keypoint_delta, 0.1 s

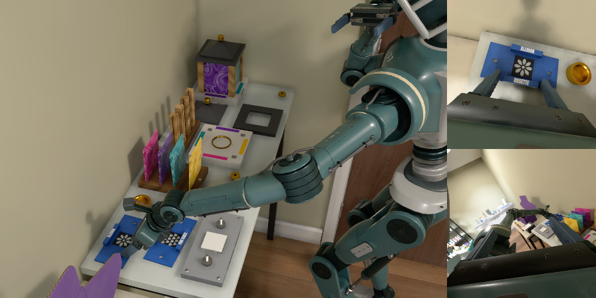R 341 533 1135, -64 7 -76, -73 25 64, 110. L -228 954 796, -57 80 20, 31 -1 95, 84. Base. Camera 974, 0 63 77, 100 0 0

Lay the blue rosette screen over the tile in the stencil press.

R500500500 L500500500493500478507500522 B500500500
